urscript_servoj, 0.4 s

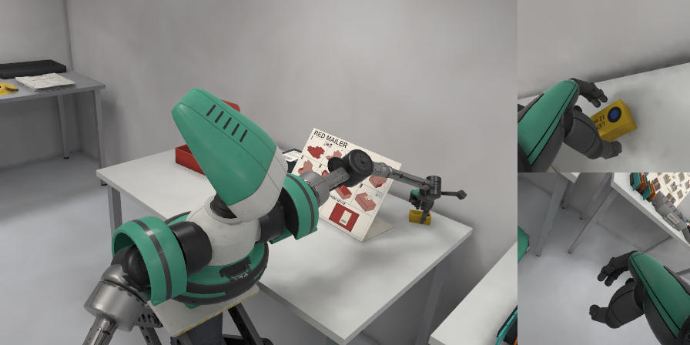R joints 50 53 -21 109 93 -91 -43, 481 -212 76, 0 0 -100, 17 99 0, 40, tips 15 19 124, 24 74 125, 6 74 125, -10 40 66, -22 39 60. L joints 49 103 -76 47 76 -60 88, 121 916 34, -11 13 -99, 60 -78 -17, 68, tips 15 -5 125, 23 -89 126, 6 -88 126, -10 -41 66, -21 -39 60. Torso joints 157. Base. Camera 808 -581 858, -66 62 -42, 66 75 6
servoj([0.8656, 0.9253, -0.3607, 1.8959, 1.6301, -1.5836, -0.7438]) # right
rq_move(149) # right
set_thumb([0.015, 0.019, 0.124]) # right
set_index([0.024, 0.074, 0.125]) # right
set_middle([0.006, 0.074, 0.125]) # right
set_ring([-0.010, 0.040, 0.066]) # right
set_little([-0.022, 0.039, 0.060]) # right
servoj([0.8500, 1.8003, -1.3182, 0.8165, 1.3324, -1.0467, 1.5425]) # left
rq_move(75) # left
set_thumb([0.015, -0.005, 0.125]) # left
set_index([0.023, -0.089, 0.126]) # left
set_middle([0.006, -0.088, 0.126]) # left
set_ring([-0.010, -0.041, 0.066]) # left
set_little([-0.021, -0.039, 0.060]) # left
set_torso([0.157])
set_base([0.000, 0.000, 0.0000])

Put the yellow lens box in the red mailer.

set_little([-0.021, 0.039, 0.060]) # right
servoj([0.8453, 1.7797, -1.3386, 0.8033, 1.3387, -1.0285, 1.5568]) # left
rq_move(74) # left
set_index([0.023, -0.089, 0.125]) # left
set_little([-0.021, -0.038, 0.060]) # left
set_base([0.000, 0.000, -0.0001])
